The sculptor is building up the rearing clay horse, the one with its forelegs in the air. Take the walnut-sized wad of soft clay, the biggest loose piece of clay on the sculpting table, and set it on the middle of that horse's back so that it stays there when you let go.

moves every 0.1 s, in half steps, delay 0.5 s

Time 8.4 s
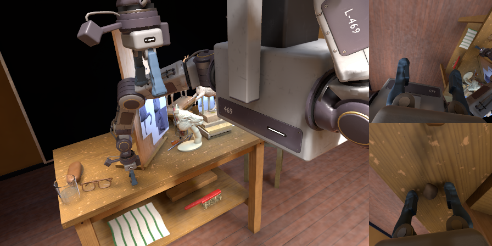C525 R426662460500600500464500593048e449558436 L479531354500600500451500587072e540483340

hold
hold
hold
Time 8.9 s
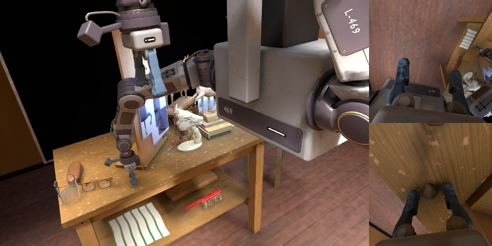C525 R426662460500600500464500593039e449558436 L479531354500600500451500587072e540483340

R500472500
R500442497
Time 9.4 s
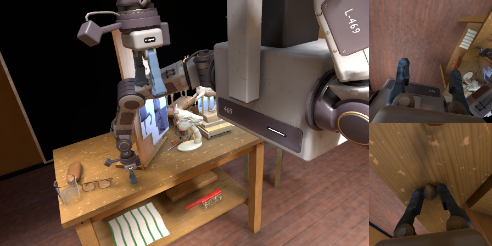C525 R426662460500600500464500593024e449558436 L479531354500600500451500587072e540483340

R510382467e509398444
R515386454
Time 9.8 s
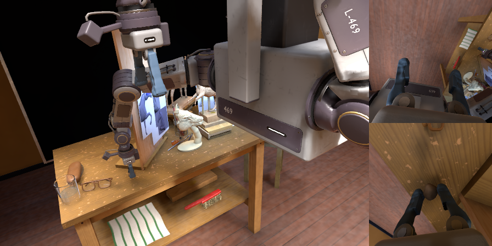C525 R426649459500600500464500593024e447545431 L479531354500600500451500587072e540483340

R519392437
R520394436
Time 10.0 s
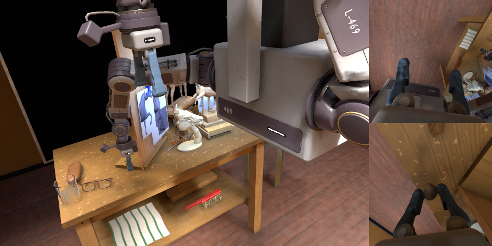C525 R427641457499600500464500593024e447541429 L479531354500600500451500587072e540484340

R520394436
R520394436
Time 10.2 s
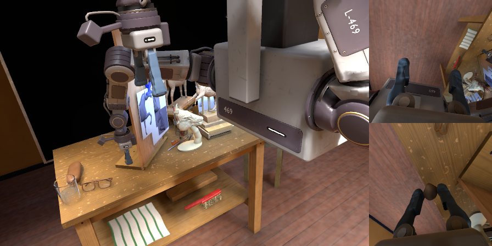C525 R429629452499600500464500593024e450527421 L479531354500600500451500587072e540484340

R519396437
R517404441
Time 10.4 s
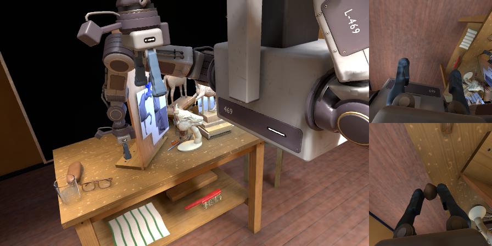C525 R430621448499600500464500593024e452523418 L479531354500600500451500587072e540484340

R517416447
R515434460
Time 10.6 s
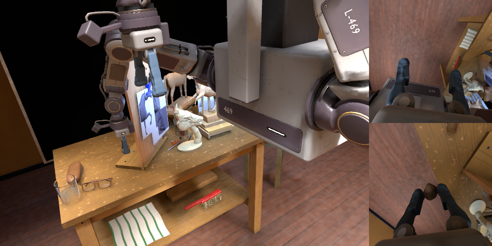C525 R432612442499600500464500593024e457515413 L479531354500600500451500587072e540484340

R510450469
R505472482
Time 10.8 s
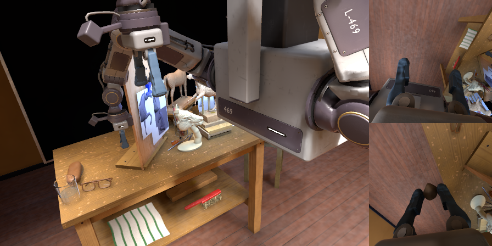C525 R434600435499600500464500593024e467504406 L479531354500600500451500587072e540484340

hold
R501496499
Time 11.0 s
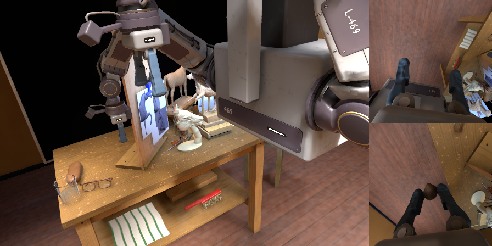C525 R436592430499600500464500593024e474499403 L479531354500600500451500587072e540484340

hold
hold
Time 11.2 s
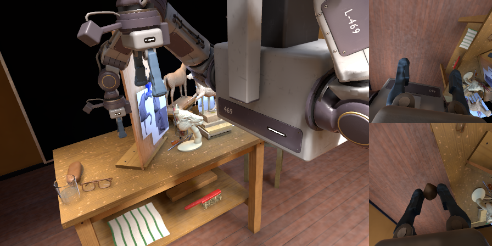C525 R437588428499600500464500593024e476498402 L479531354500600500451500587072e540484340

B499500500
B495499500
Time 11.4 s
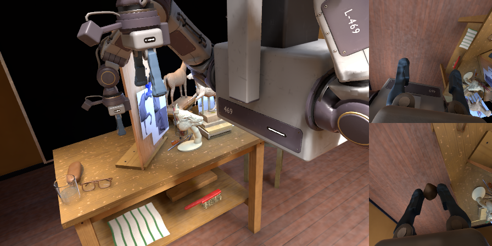C525 R437586426500600500464500593024e479496401 L479531354500600500451500587072e540484340

B487496500
B477493500
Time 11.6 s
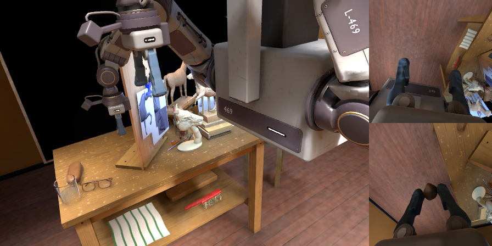C525 R437586426500600500464500593024e479496402 L479531354500600500451500587072e540484340

B467491500
B459489500
B452487499
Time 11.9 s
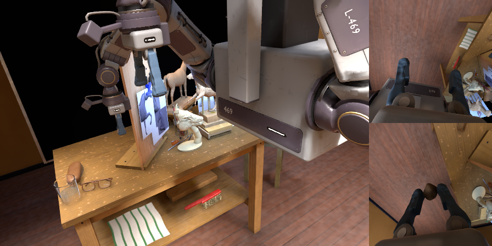C525 R437586426500600500464500593024e479496402 L479531354500600500451500587072e540484340

B446485499
B442484500
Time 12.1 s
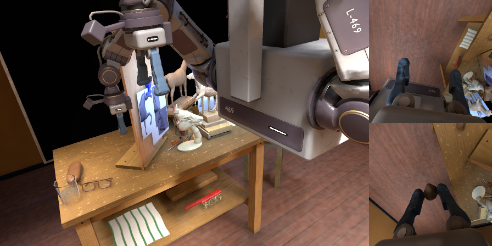C525 R439586428500600500464500593024e481496403 L481531355500600500451500587072e542484342

B438483500
B436482500
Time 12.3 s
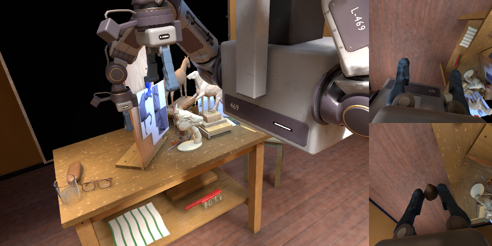C525 R444586433500600500464500593024e486496408 L486531361500600500451500587072e547484347

B435481500
B436482499
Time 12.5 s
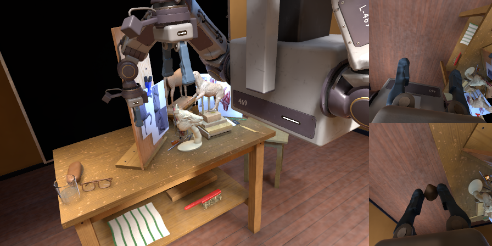C525 R454586443500600500464500593024e498496421 L496531370500600500451500587072e559484359

B437483499
B441484500
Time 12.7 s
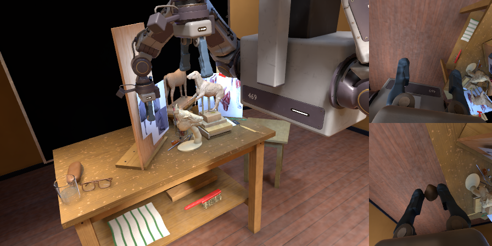C525 R464586453500600500464500593024e508496430 L505531380500600500451500587072e569484369

B446485500
B452486500
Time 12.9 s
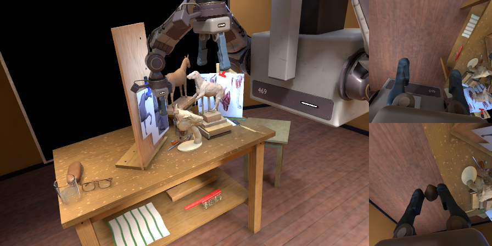C525 R472586461500600500464500593024e514496436 L513531388500600500451500587072e575484374

B459488500
R499500499 B467491500
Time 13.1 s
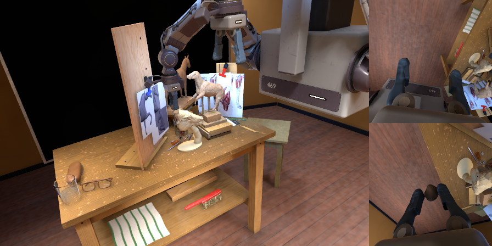C525 R482586471500600500464500593024e524496446 L524531399500600500451500587072e585484384

B476494499
B485496500
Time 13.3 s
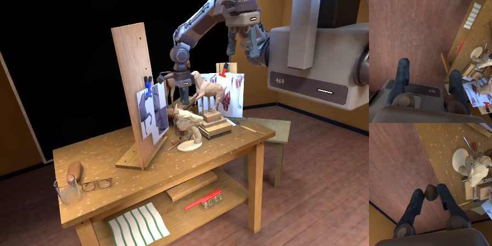C525 R495586483500600500464500593024e539496460 L536531411500600500451500587072e599484398

hold
hold
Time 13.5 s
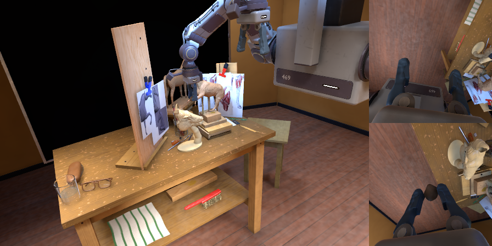C525 R502586491500600500464500593024e545496467 L544531418500600500451500587072e606484405

hold
hold
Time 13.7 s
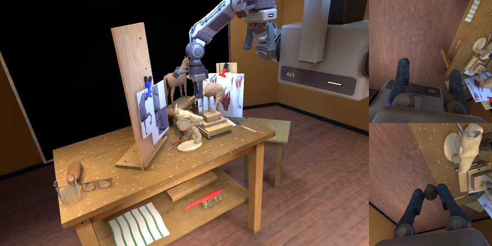C525 R507586496500600500464500593024e550496472 L549531423500600500451500587072e610484409

hold
R511496515497510500500
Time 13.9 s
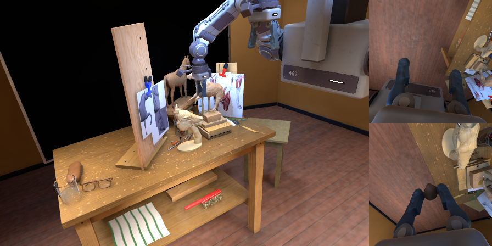C525 R509586498500600500464500593024e551496473 L551531425500600500451500587072e612484411

R522492534494520503500
R534486553491530505500
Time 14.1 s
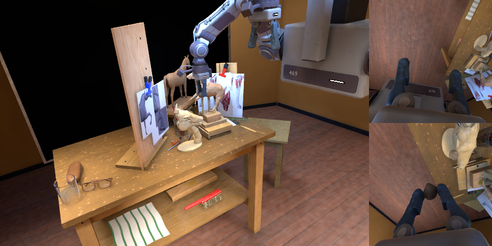C525 R509586497500600500464500593024e551496472 L550531425500600500451500587072e611484410

R542482565490538504500
R546482569487542504500
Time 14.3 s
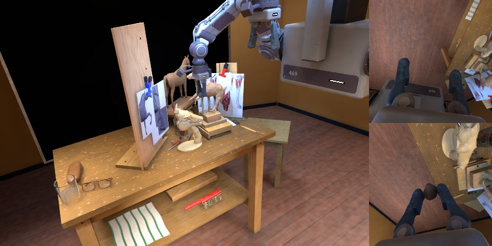C525 R509586497500600500464500593024e551496472 L550531425500600500451500587072e611484410

R547482573487542504500
R549482572488542505500
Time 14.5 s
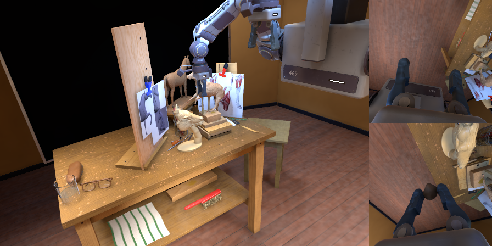C525 R510585500500600499469501595024e551495474 L550531425500600500451500587072e611484410

R547480573490544504500
R549482572490544504500
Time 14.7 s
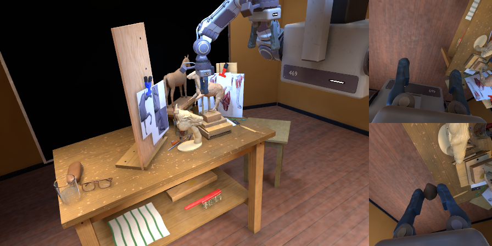C525 R514584505498600495479504598024e552492478 L550531425500600500451500587072e611484410

R549482572487542504500e507486553
R549482572487542504500e493496546
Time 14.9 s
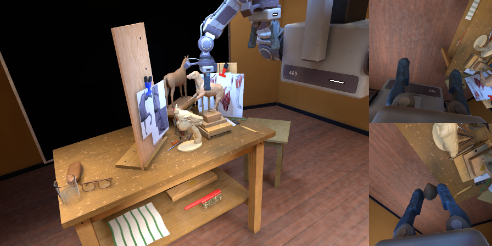C525 R516582510496600493489507599024e552491480 L550531425500600500451500587072e611484410

R546482575487542504500e486502545
R543484577490544504500e486504553
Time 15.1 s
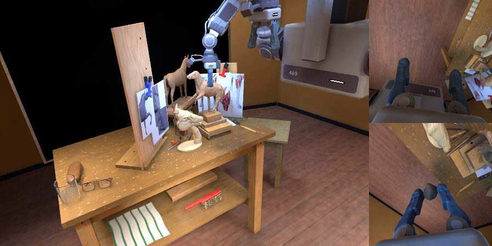C525 R522580518493599489505512599024e554487488 L550531425500600500451500587072e611484410

R540488580490544504500e485508562
R531496582488544505500e485512576
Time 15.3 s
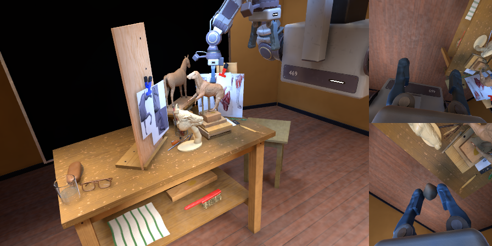C525 R526579525490598486518516597024e555485493 L550531425500600500451500587072e611484410

R520506585487542504500e483520585
R505516587487542504500e484526593
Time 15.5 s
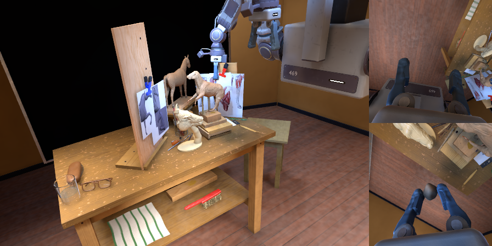C525 R530577531486598483530520593024e554485497 L550531425500600500451500587072e611484410

R493524585488542505500e480534591
R479532578488544505500e474544585
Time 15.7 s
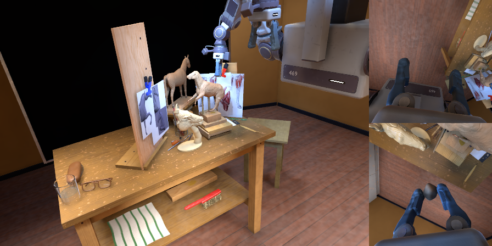C525 R532576537484597483539523589024e554485499 L550531425500600500451500587072e611484410

R469538573490542504500e479546578
R465540566491540505500e485546567
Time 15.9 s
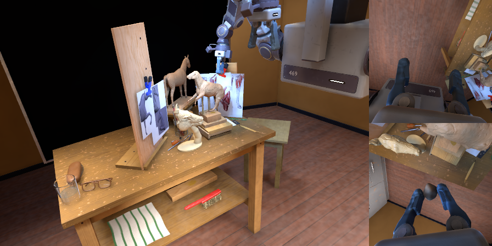C525 R535576546479596481553528580024e551487510 L550531425500600500451500587072e611484410

R464536556493536507500e490542558
R471530542494530505500e495534542
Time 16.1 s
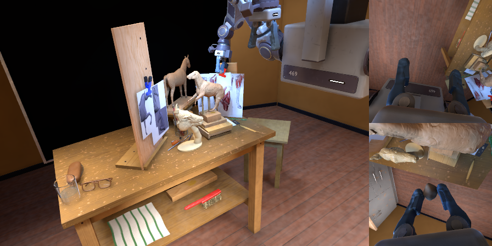C525 R534578553476595480562531572024e550490518 L550531425500600500451500587072e611484410

R477520531496522504500e500522530
R486512518
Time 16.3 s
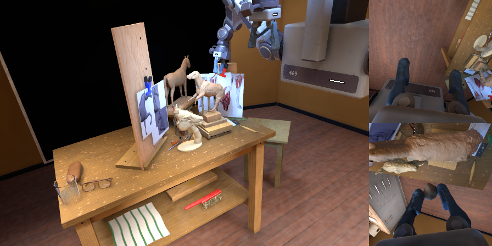C525 R533580558473594480569534564024e548492522 L550531425500600500451500587072e611484410

hold
hold
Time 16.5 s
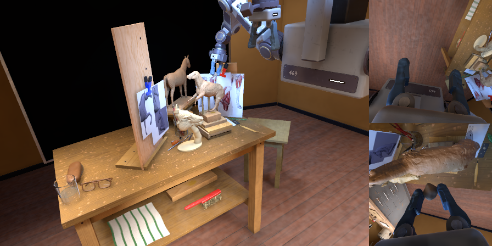C525 R529584565469593480577537552024e546498531 L550531425500600500451500587072e611484410

hold
R499510501
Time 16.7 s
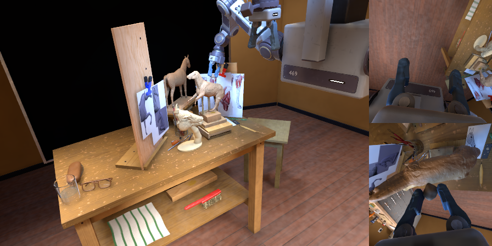C525 R527586568467592481580539546024e546500534 L550531425500600500451500587072e611484410

R500520503
R500526503
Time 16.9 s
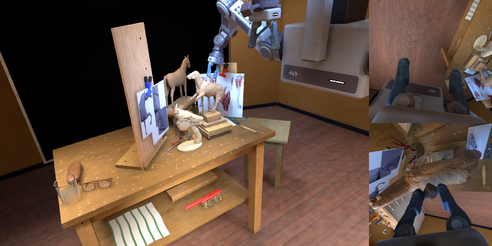C525 R526587569466592481581539544024e546501535 L550531425500600500451500587072e611484410

R500524503
R499518501
R499512499
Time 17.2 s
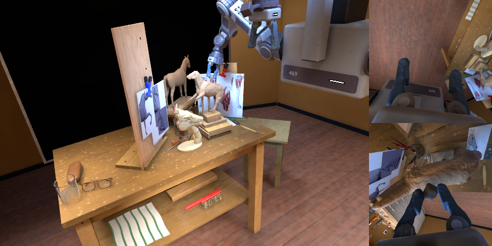C525 R526587569465592481581539544024e546501535 L550531425500600500451500587072e611484410

R500508500
R500504500
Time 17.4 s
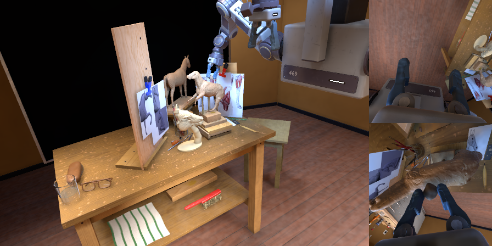C525 R526589570466592481581539544024e546502536 L550531425500600500451500587072e611484411

hold
hold
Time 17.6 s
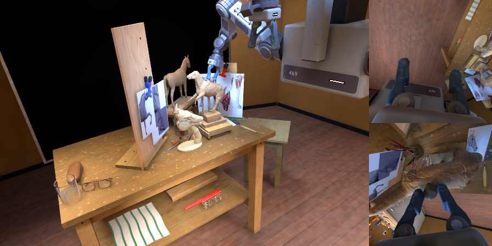C525 R526591570465592481581539544024e545503537 L550531425500600500451500587072e611484411

R500502500500500500524
hold
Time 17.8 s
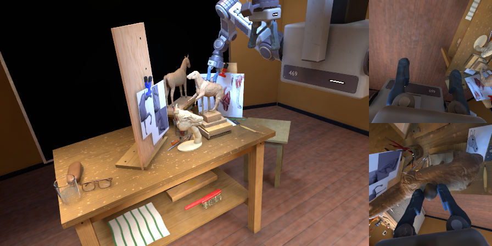C525 R526592570465592481581539544024e545504537 L550531425500600500451500587072e611484411

hold
hold
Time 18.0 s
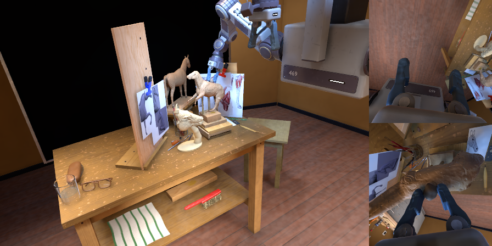C525 R526592570465592481581539544024e545504537 L550531425500600500451500587072e611484411

hold
hold
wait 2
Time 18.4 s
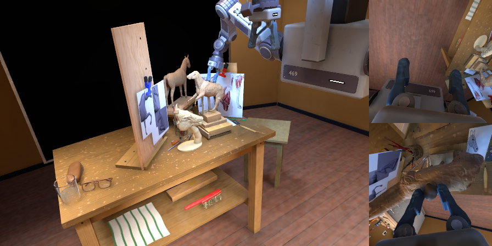C525 R526592570465592481581539544025e545504537 L550531425500600500451500587072e611484410

R504488502
R512468505
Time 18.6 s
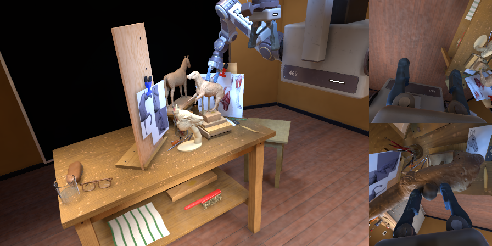C525 R526593570465592481581539544043e545504537 L550531425500600500451500587072e611484410

R522444504
R530424494
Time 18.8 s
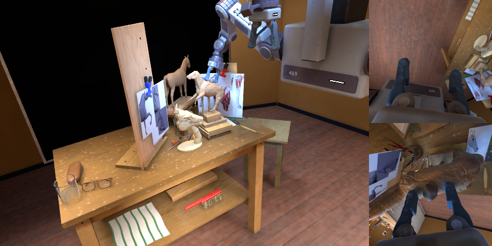C525 R526593570465592481581539544048e545504537 L550531425500600500451500587072e611484411

R532414476
R531416453
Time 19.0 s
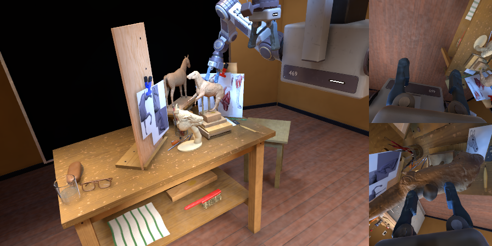C525 R526592570465592481581539544048e545504537 L550531425500600500451500587072e611484411

R527426438
R523438436
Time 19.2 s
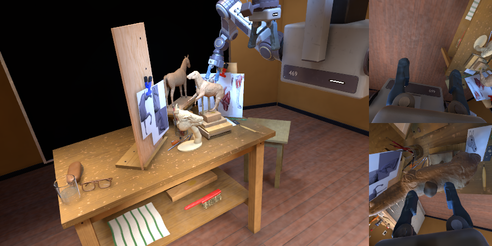C525 R527588570465592482581539544048e546501536 L550531425500600500451500587072e611484410

R517450447e520464439
R512462460e525468453
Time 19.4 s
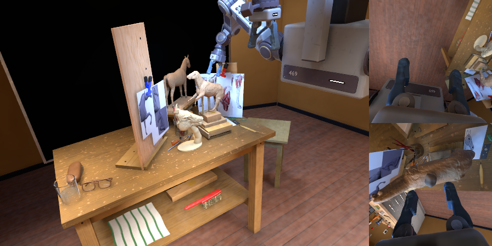C525 R530580569465592482581539544048e548497532 L550531425500600500451500587072e611484410

R508474474
hold
